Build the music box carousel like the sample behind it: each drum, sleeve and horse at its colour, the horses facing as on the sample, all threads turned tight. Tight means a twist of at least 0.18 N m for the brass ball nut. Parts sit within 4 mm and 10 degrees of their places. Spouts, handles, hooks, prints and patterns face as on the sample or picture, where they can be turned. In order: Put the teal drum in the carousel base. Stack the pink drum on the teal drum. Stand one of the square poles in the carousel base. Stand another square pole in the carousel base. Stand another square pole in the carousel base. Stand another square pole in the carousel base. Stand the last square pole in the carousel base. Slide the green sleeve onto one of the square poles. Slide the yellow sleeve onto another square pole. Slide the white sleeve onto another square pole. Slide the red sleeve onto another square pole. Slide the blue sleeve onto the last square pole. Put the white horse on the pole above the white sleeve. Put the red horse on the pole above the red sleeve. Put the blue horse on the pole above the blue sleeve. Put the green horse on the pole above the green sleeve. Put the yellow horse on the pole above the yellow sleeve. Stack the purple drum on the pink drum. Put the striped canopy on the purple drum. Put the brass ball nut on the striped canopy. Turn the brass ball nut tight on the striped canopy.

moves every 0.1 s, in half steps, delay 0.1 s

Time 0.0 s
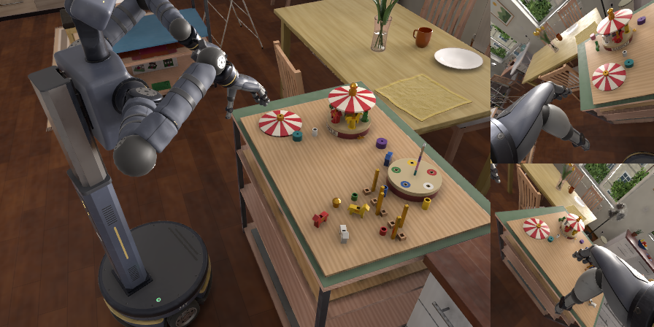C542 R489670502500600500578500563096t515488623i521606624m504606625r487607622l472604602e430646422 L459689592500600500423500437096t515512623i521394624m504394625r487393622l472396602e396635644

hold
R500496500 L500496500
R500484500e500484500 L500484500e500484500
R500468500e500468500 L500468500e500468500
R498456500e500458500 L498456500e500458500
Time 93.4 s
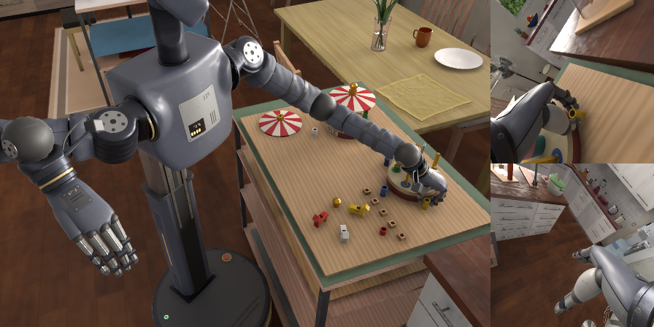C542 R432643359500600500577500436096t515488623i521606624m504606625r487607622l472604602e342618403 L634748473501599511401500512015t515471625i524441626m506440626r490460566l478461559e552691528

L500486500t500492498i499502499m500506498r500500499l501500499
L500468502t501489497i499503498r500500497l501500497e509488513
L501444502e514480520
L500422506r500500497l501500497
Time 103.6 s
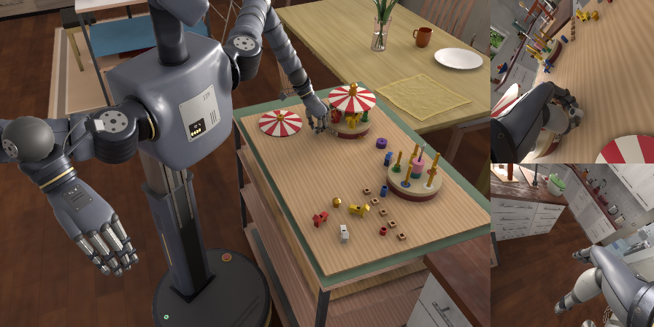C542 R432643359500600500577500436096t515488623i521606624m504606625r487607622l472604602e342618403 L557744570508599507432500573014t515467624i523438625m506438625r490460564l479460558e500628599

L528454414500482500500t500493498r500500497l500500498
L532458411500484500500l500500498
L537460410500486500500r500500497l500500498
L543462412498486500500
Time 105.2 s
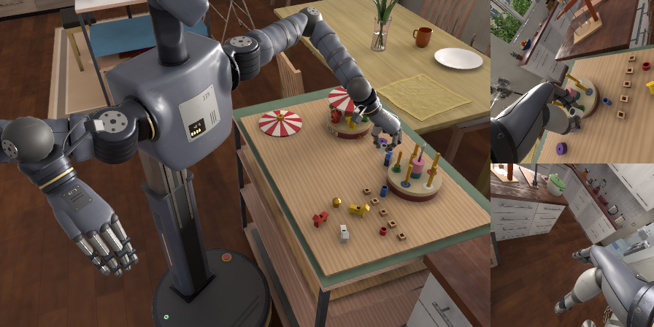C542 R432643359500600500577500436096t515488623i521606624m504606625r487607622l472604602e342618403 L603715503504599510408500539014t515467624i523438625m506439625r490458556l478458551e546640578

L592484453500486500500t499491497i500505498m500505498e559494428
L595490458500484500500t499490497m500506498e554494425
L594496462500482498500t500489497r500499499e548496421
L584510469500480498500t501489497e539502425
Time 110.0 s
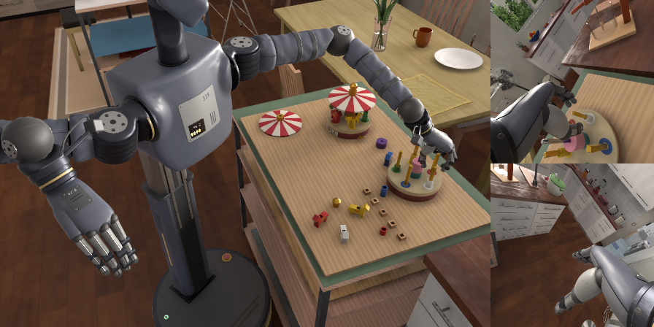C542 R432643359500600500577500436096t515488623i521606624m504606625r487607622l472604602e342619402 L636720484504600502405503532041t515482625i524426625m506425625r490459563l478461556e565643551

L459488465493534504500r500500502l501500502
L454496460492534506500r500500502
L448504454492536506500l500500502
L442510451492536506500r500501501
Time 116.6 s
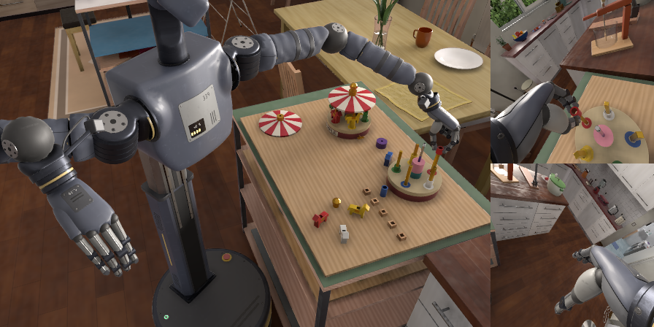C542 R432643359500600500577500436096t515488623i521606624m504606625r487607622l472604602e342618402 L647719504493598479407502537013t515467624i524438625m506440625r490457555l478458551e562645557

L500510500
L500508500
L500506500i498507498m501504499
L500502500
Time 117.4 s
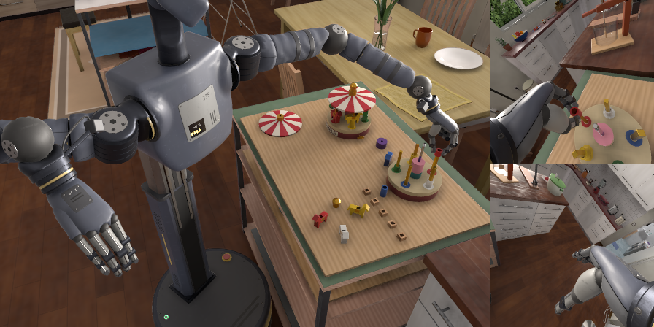C542 R432643359500600500577500436096t515488623i521606624m504606625r487607622l472604602e342618402 L647721504494598481407501537013t515467624i523438625m507440626r490457555l478458551e562646557

L500556500
L500566500
L500564500
L500552500
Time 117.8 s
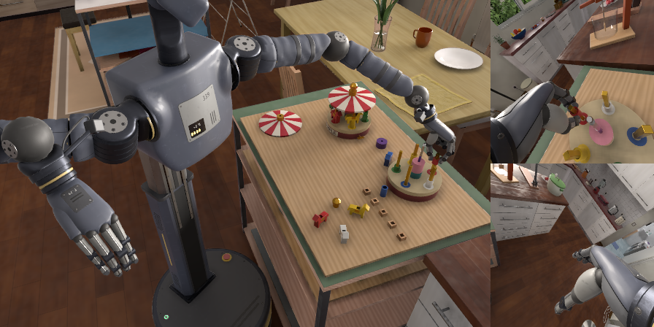C542 R432643359500600500577500436096t515488623i521606624m504606625r487607622l472604602e342618402 L647732504493598481407501538013t515467624i523438625m507440626r490457555l478458551e563651553

L500536500
L500522500
hold
hold
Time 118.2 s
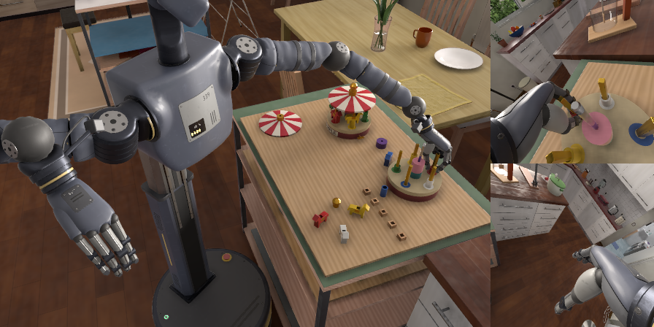C542 R432643359500600500577500436096t515488623i521606624m504606625r487607622l472604602e342618402 L647741504493598481407501537013t515467624i523438625m507440626r490457555l478458551e563657549

hold
Lt500492497i500505498
Lt500497499i500502499m500501499
L500498500t500501500i500499500m500499500
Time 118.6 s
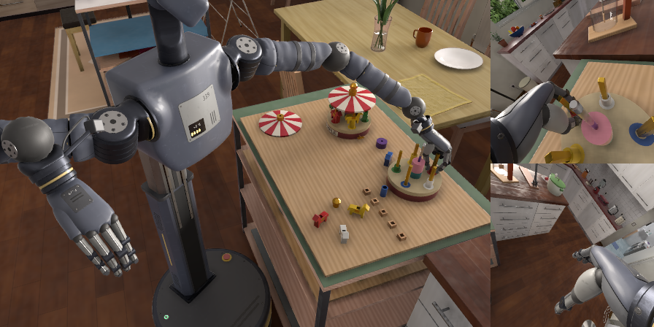C542 R432643359500600500577500436096t515488623i521606624m504606625r487607622l472604602e342618402 L647741504494598481407501537014t515467624i524438625m507440626r490457555l478458551e563657549

L500494500t500502500i499497500m500497500
L500478500t500503500i499496500m500497500
L500458502t500504500i500496500m500496500
L500428500502502499500t500511500i500489500m500488500r500502504l500502504e498448524
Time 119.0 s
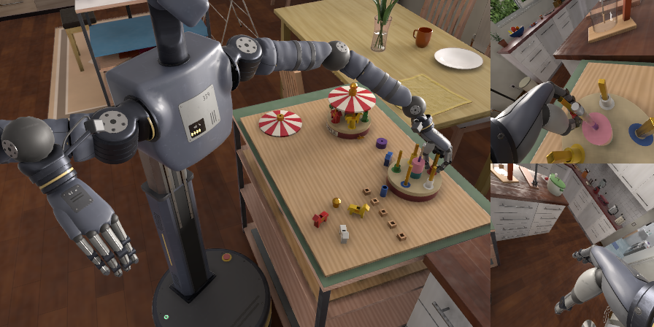C542 R432643359500600500577500436096t515488623i521606624m504606625r487607622l472604602e342618402 L647738504494598481407501537020t515470624i523434625m507436625r490457555l478458551e563654552

L497404497502504499500t500510500i500492500l500501503
L487392495504510499500i500495500r500502507l501502505
L473396491509516498500r500500504l501500503
L457406483511518497500r500500504l500500503
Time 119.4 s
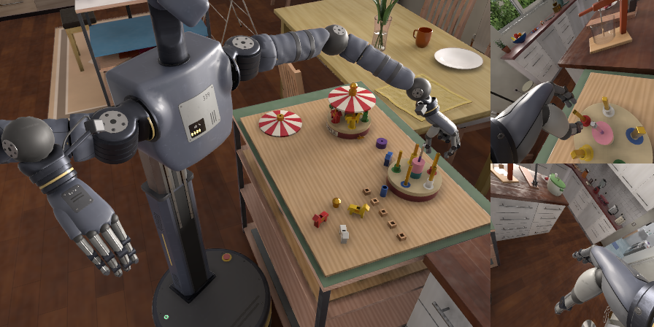C542 R432643359500600500577500436096t515488623i521606624m504606625r487607622l472604602e342618402 L645717504494599484409502542040t515481624i523426625m507425625r490459562l478460556e560643560

L438422474512520495500l500500502
L418452467512524495500r500500502
L404484464512526495500r500500502l501500501
L404518464510524494500l501500501
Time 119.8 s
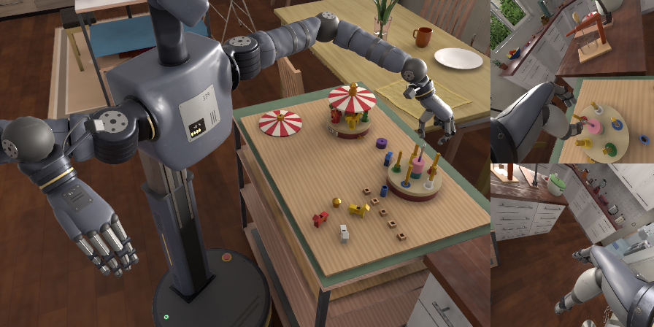C542 R432643359500600500577500436096t515488623i521606624m504606625r487607622l472604602e342618402 L630704498497600494418501557041t515481624i523426625m507425625r490459565l478460558e554639569

L412546466510522494500r500501501
L423570470510520494500l500501501
L434582473508518494500
L446594478506518493500
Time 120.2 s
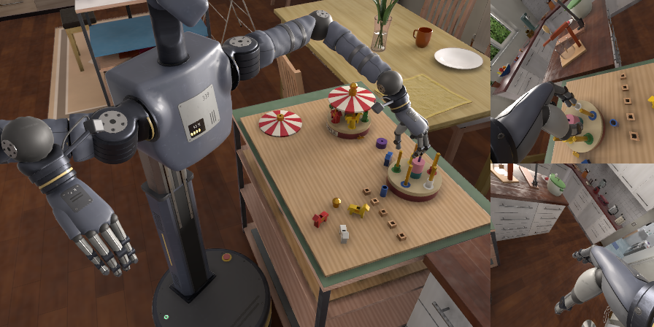C542 R432643359500600500577500436096t515488623i521606624m504606625r487607622l472604602e342618402 L614712492502600501426500568041t515481624i523426625m507425625r490460566l479461559e552640571

L459598484505516495500e521514474
L473592491505514495500e522516468
L485578494503510495500e519516472
L492560498503508497500e514516479
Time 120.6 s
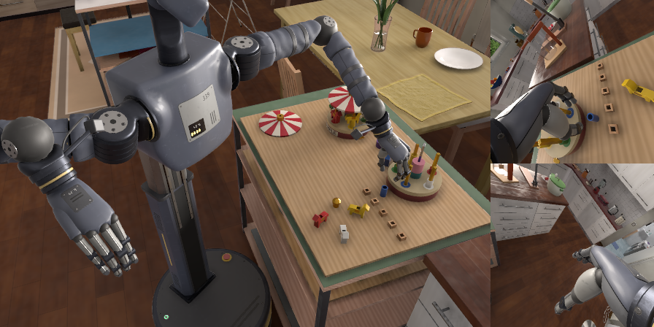C542 R432643359500600500577500436096t515488623i521606624m504606625r487607622l472604602e342618402 L605733489507600505435500576041t515481624i523426625m507425625r490460566l478461560e556644567

L498538500
L500516500
hold
hold
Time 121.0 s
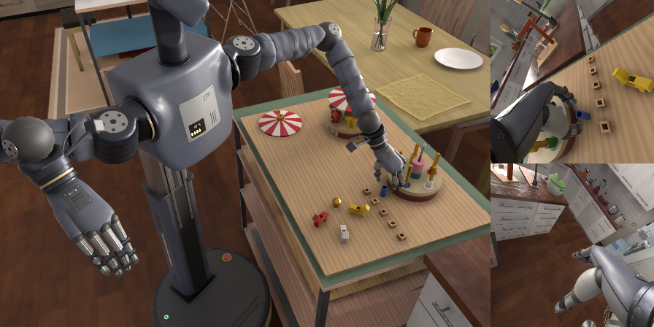C542 R432643359500600500577500436096t515488623i521606624m504606625r487607622l472604602e342618402 L604742488508599506438500578041t515481624i523426625m507425625r490460566l478461560e558646563

hold
L500508500t500495500i501505500m499505500
L500516500502500500500
L500522500t500495500i500505500m500505500
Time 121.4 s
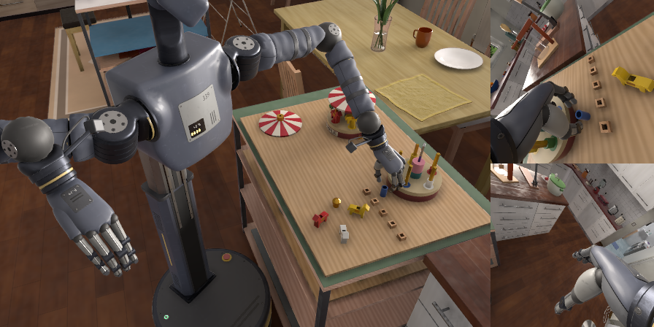C542 R432643359500600500577500436096t515488623i521606624m504606625r487607622l472604602e342618402 L604743488508599506438500578036t515479624i524428625m506428626r490460566l478461560e558647563

L500522500t500496500i500505500m500505500
L500520502t500496500i500505500m500505500
L500514500t500496500i500505500m500506500
Lt500496500i500505500m500506500
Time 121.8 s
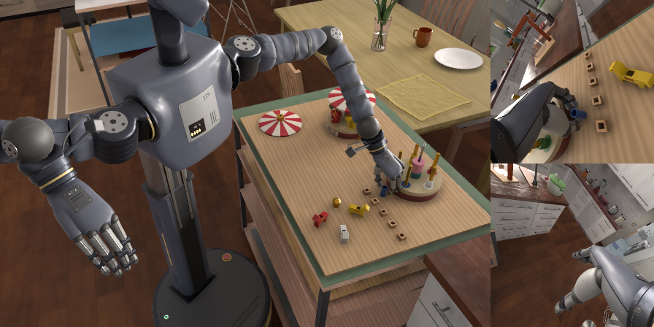C542 R432643359500600500577500436096t515488623i521606624m504606625r487607622l472604602e342618402 L604748489508599507438499578024t515473624i524435625m506434626r490460566l478461560e559649561

L500502500t500495500i500505500m500506500
Lt500495500i500505500m500506500
Lt500500499i500505500m500503500
Lt500496499i499501500m500502499
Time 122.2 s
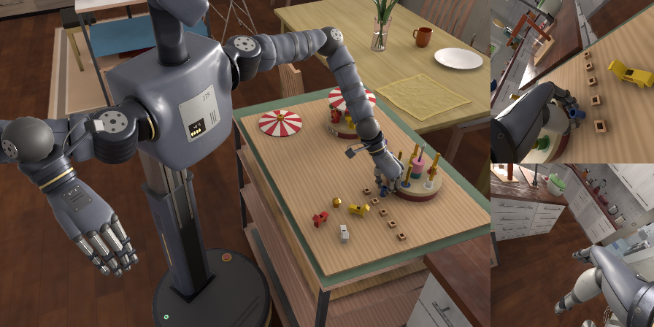C542 R432643359500600500577500436096t515488623i521606624m504606625r487607622l472604602e342618402 L604748488508599507438500578015t515471625i524441626m506441626r490460566l478461560e559649561

Lt501491498i499502499m500503498r500500498l501500499
L500498500t501486496i499504498m500505497r500500497l501500497
L500488500r500500497
L500472500t501488497i499506498m500507498r500500497l501499497
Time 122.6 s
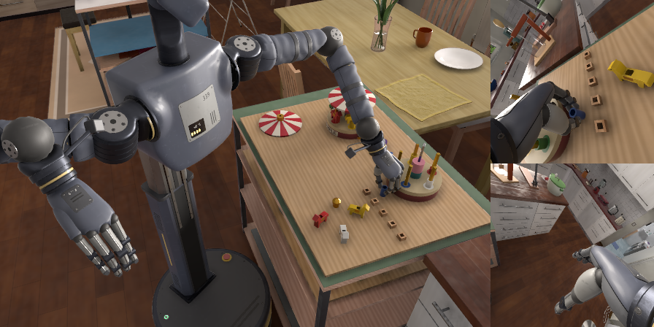C542 R432643359500600500577500436096t515488623i521606624m504606625r487607622l472604602e342618402 L604748489508599507438499578013t515469624i524440626m506440625r490460564l479461557e559649561

L502446500i499507498m499507497r500500497
L504424501r500500497l501499498
L510410500i499506498r500500497l500500498
L518404500
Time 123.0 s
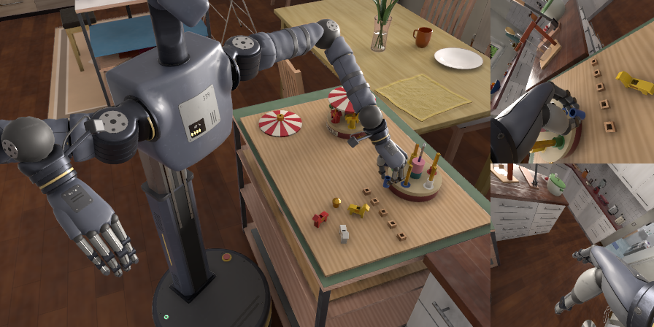C542 R432643359500600500577500436096t515488623i521606624m504606625r487607622l472604602e342618402 L605735489508599507438500578013t515469624i524441625m506441625r490460560l479460554e557645565

L531404501r500499497l500500498
L543412502
L557438504
L563468505m500505498r500499499l500499499
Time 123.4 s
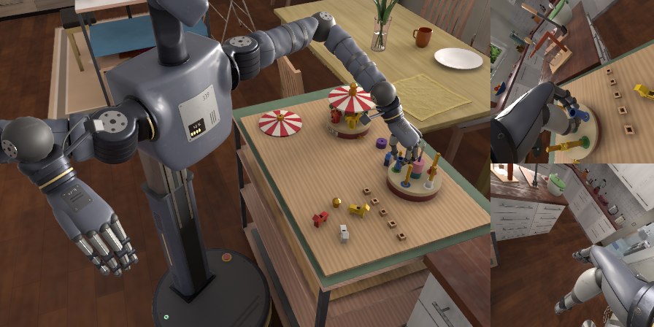C542 R432643359500600500577500436096t515488623i521606624m504606625r487607622l472604602e342618402 L614714489508599507438500578013t515469624i524441625m506441625r490459557l479460552e554640569

L547496501
L527510500
L510510500r499499499l500499499
hold
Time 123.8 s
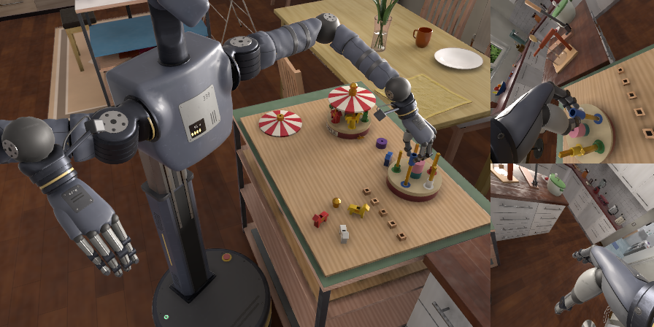C542 R432643359500600500577500436096t515488623i521606624m504606625r487607622l472604602e342618402 L621714490508599507438499579013t515469624i524441625m506441625r490459557l478459551e556640566

hold
hold
L500502502498500500500
L501506502496500501500
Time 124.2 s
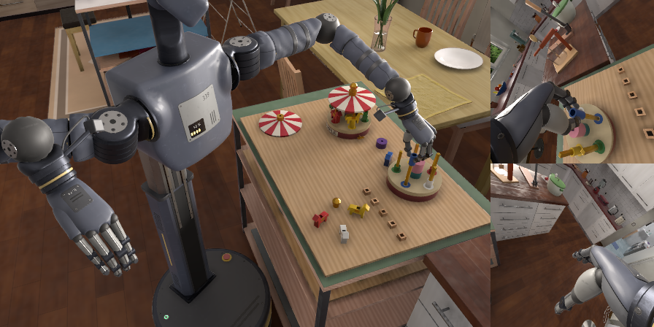C542 R432643359500600500577500436096t515488623i521606624m504606625r487607622l472604602e342618402 L621714490508599507438500579013t515469624i524441625m506441625r490458556l478458551e557640565

L503508503495500503500e502496499
L504510501e505494495
L502510500498500501500
L500510500
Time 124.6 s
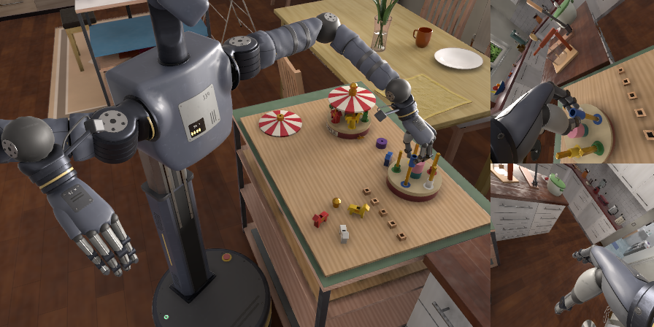C542 R432643359500600500577500436096t515488623i521606624m504606625r487607622l472604602e342618403 L622716490507600504438501578013t515469624i524441625m506441625r490458556l478458551e557640565

L498510500
hold
L500502500
hold
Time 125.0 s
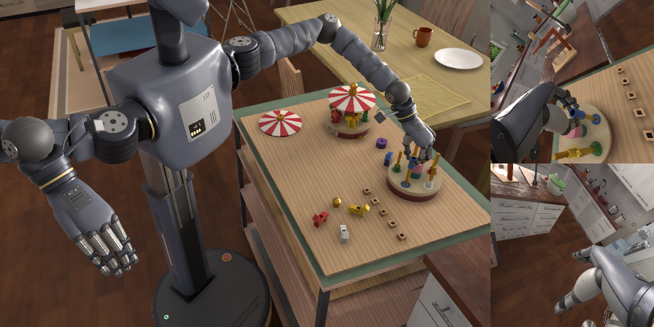C542 R432643359500600500577500436096t515488623i521606624m504606625r487607622l472604602e342618402 L621718490506600504438501579013t515469624i524441625m506441625r490458556l478458551e557640565

hold
L500516500
L500534500
L498554500
L498566500
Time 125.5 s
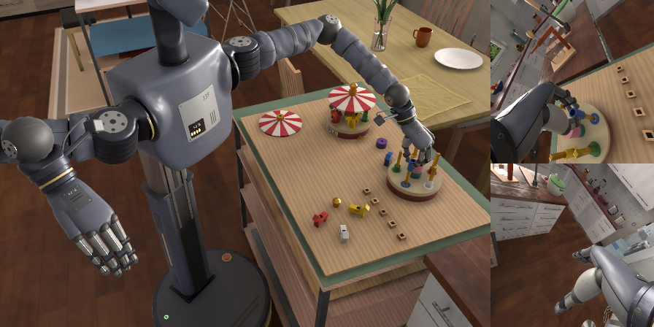C542 R432643359500600500577500436096t515488623i521606624m504606625r487607622l472604602e342618402 L621721490506600504438501579013t515469624i524441625m506441625r490458556l478458551e558641564

L500564500
L500552500
L500534502
L500520502
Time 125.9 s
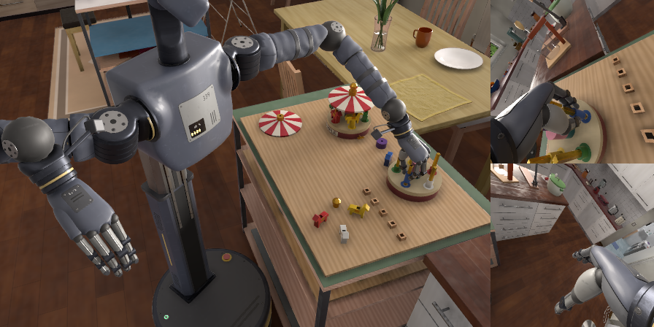C542 R432643359500600500577500436096t515488623i521606624m504606625r487607622l472604602e342618402 L621735490506600504438501579013t515469624i524441625m506441625r490458556l478458551e560645559

L500510500500500500500
hold
hold
L500500500t501491498i499505499m500504499r500499500
L500498500t500497499i500502499m500501499
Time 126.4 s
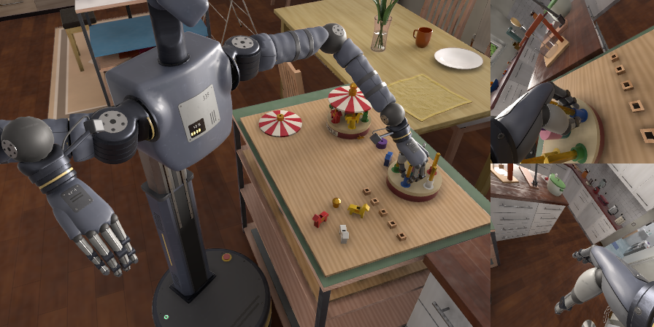C542 R432643359500600500577500436096t515488623i521606624m504606625r487607622l472604602e342618402 L621737490506600504438501579013t515469624i524441625m506441625r490458556l478458551e561646558

Lt500501500i500499500m500499500r500501500
L500494500t500502500i500498500m500498500r500501500
L500478500t500503500i500496500m500497500
L496458499t500504500i500496500m500496500
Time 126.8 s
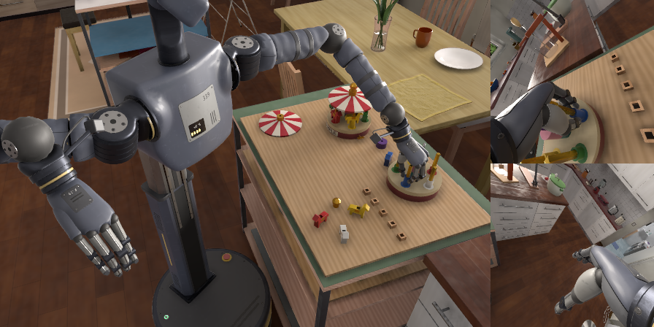C542 R432643359500600500577500436096t515488623i521606624m504606625r487607622l472604602e342618402 L621737490506600504438501579017t515471625i524439626m506439626r490458556l478458551e561646558

L488432491t500502500i500495500m500495500r500500503l500502504
L476412482r500501503l500501503
L462406472i499498500r500501507l501502506
L453410464l501500503
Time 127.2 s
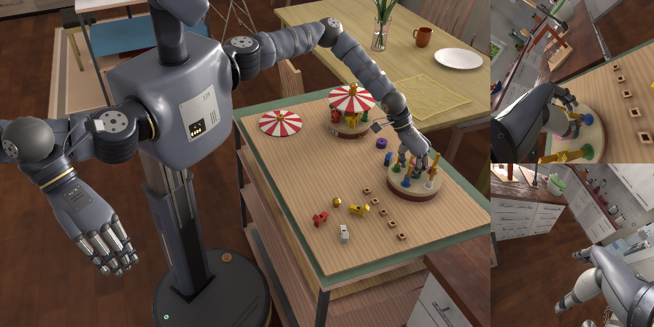C542 R432643359500600500577500436096t515488623i521606624m504606625r487607622l472604602e342618402 L619723488506600504438501579025t515474625i524434625m506434626r490459559l478460553e558642564

L455422464r500500504l500500503e493482513
L460438469r500500502l500500502e499486506
L471464476r500500502e500492502
L481486485e500498500
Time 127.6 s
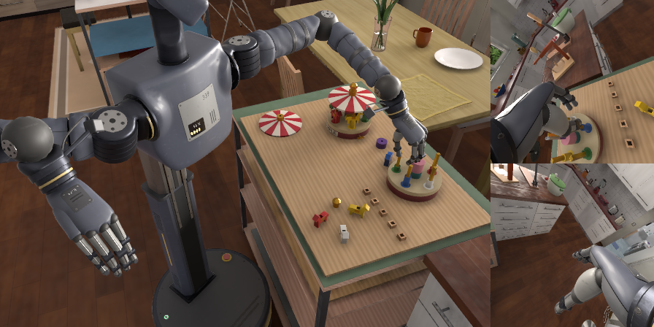C542 R432643359500600500577500436096t515488623i521606624m504606625r487607622l472604602e342618403 L609706481507600504438501578025t515474625i523433625m506434626r490459564l478460558e555638567

L492496492r500500501l501500501e502500500
Le500500500
hold
hold
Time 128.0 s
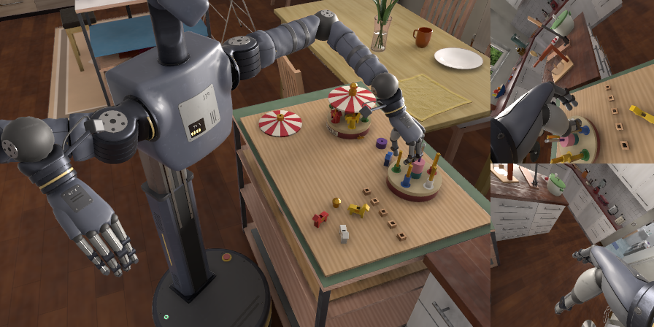C542 R432643359500600500577500436096t515488623i521606624m504606625r487607622l472604602e342618403 L606704478506600504438501579025t515474625i523433625m506434626r490460566l479460559e556638567

hold
Lt500504501i500494502m500503497
Lt500515502i498481502m499516486
Lt500528500i495471500m499523467
Lt501532498i496470497m501517458
Lt501523497i494481496
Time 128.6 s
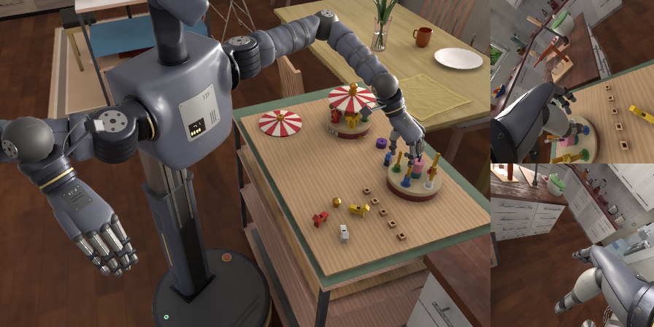C542 R432643359500600500577500436096t515488623i521606624m504606625r487607622l472604602e342618403 L606704478506600504438501579042t514489626i521414628m505451608r490460566l479460559e556638567

Lm501501487
Lt500504499m500500495
Lm500499496
L500500500500502500500t500497501i500509502
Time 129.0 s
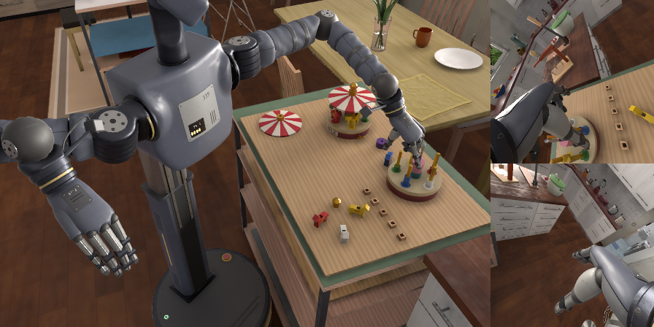C542 R432643359500600500577500436096t515488623i521606624m504606625r487607622l472604602e342618403 L606704478506600504438501579070t515512623i516395624m506458577r490460566l479460559e556638567

L498498500500510500500t500489501i500517501
L498496500500520500500t500489501i500515501
L495498497500528500500t500488500i500511500
L491500494500534500500t500489500i500512500
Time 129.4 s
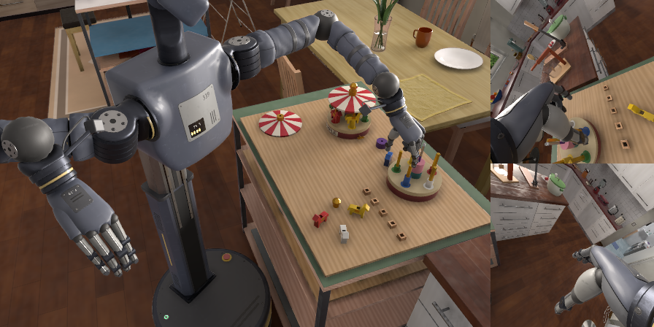C542 R432643359500600500577500436096t515488623i521606624m504606625r487607622l472604602e342618403 L606703478507600503447501585052t515501625i515412625m506457575r490460566l479460559e555638567

L488502489500536500500t500488500i500512500
L485504486500536500500t500488500i500510500
L482506483500536500500t500490500
L478510482500536500500t500501500i500502500
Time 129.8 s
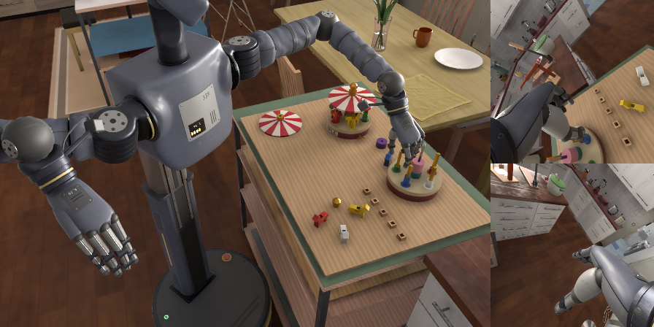C542 R432643359500600500577500436096t515488623i521606624m504606625r487607622l472604602e342618403 L604704476507600502468501595033t515488625i515424626m506457575r490460566l479460559e556639566

L476514480500536500500t500497500i500507499m500500498r500500499
Re500502500 L475516477500536500500t500498500i500501500m500499500r500500501e514498479
L471518474500536500500t500495500m500500501
L469518474500536500500t500498500i500499500m500500501r500500501
